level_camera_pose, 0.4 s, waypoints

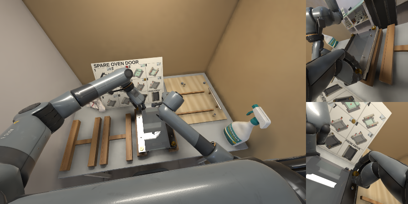R 73 608 401, -1 100 0, 1 0 100, 13, tips 16 32 123, 25 62 125, 6 61 124, -14 43 56. L -92 608 380, 1 100 0, -81 1 58, 12, tips 16 -33 123, 25 -62 125, 6 -61 124, -13 -42 56. Base. Camera 658, 0 82 57, 100 0 0
R518652350499600500501500600013t500500500i500500500m500500500r500500500 L477652345501600500419501558012t500500500i500500500m500500500r500500500 B500500500

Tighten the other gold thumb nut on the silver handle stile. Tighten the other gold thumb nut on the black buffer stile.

R518652350500600500520500598001t502517495i499491496m500493497 L477652345501600500432501573000t503487496i499510497m500505497
